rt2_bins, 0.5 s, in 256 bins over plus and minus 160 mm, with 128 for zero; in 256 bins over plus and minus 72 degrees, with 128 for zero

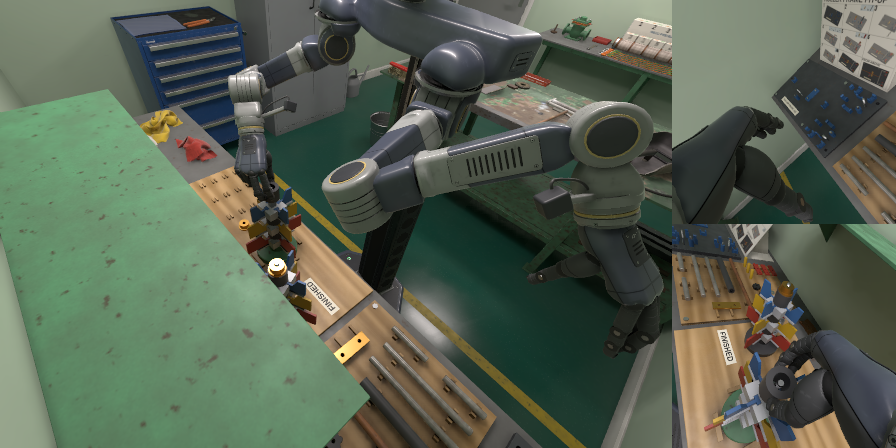R 402 38 263, -18 13 -97, 54 84 1, 33, tips 15 21 124, 24 69 126, 6 69 125, -10 43 56, -22 42 51. L 179 620 423, 0 0 -100, 2 -100 0, 96, tips 15 12 123, 21 -106 124, 4 -106 125, -13 -107 122, -28 -104 102. Base. Camera 584 617 791, -38 -56 -74, -86 50 7

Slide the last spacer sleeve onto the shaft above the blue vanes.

0 127 128 110 128 128 128 207 128 128 128 128 128 128 128 128 128 128 128 128 128 128 128 128 128 128 128 128 128 0 128 128 128 128 128 128 128 128 128 128 128 128 128 128 128 128 128 128
